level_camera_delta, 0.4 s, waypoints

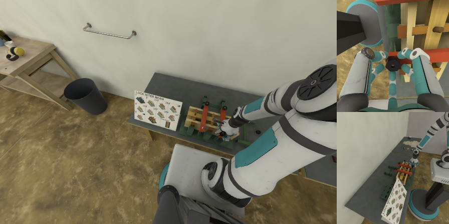R 372 741 269, 1 100 -1, 97 -1 23, 46, tips 0 -31 146, 30 -10 146, 18 25 146, -19 25 146, -29 -10 146. Base. Camera 950, 0 86 50, 100 0 0

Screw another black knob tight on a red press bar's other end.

R500500501499401501499t500500500i500500500m500500500r499500500l500500500 B500500500
